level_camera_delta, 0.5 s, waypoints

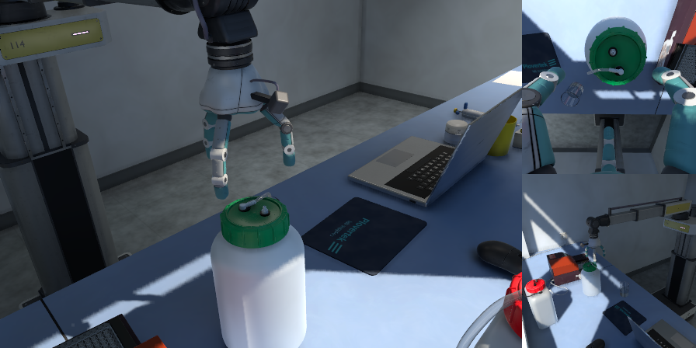R -50 298 599, 0 100 0, -98 0 -20, 127, tips 0 -72 147, 62 36 147, -62 35 147. Camera 593, -3 47 88, 100 7 0

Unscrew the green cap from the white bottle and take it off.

R523499459500580499501t500499500i500500500m500500500
